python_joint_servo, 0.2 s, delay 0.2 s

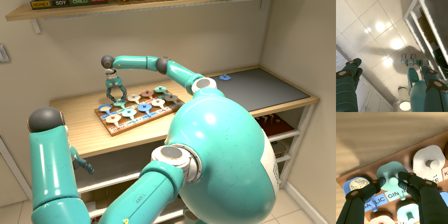R joints 105 64 -64 70 -90 102 -4, 607 -316 920, -5 -6 -100, -84 -54 8, 25, tips 0 -22 145, 12 21 146, -12 21 146. L joints 120 115 -62 127 -57 106 -45, 323 359 1056, 1 0 -100, 0 -100 0, 126, tips 0 75 145, 12 -74 147, -12 -74 147. Torso joints 391. Base. Camera -83 639 1578, 31 -77 -56, -94 -35 -4
right.servo_j([1.830, 1.123, -1.122, 1.220, -1.579, 1.776, -0.066])
right.gripper.move(0.025)
right.move_thumb(0.000, -0.022, 0.145)
right.move_index(0.012, 0.021, 0.146)
right.move_middle(-0.012, 0.021, 0.146)
left.servo_j([2.094, 2.010, -1.086, 2.215, -1.003, 1.843, -0.778])
left.gripper.move(0.126)
left.move_thumb(0.000, 0.075, 0.145)
left.move_index(0.012, -0.074, 0.147)
left.move_middle(-0.012, -0.074, 0.147)
torso.move(0.391)
base.move(0.000, 0.000, 0.000)

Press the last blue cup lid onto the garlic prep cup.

right.servo_j([1.864, 1.163, -1.105, 1.240, -1.558, 1.829, -0.064])
right.gripper.move(0.043)
right.move_thumb(0.000, -0.031, 0.145)
right.move_index(0.012, 0.029, 0.146)
right.move_middle(-0.012, 0.030, 0.146)
left.servo_j([2.094, 2.010, -1.085, 2.217, -1.002, 1.843, -0.776])
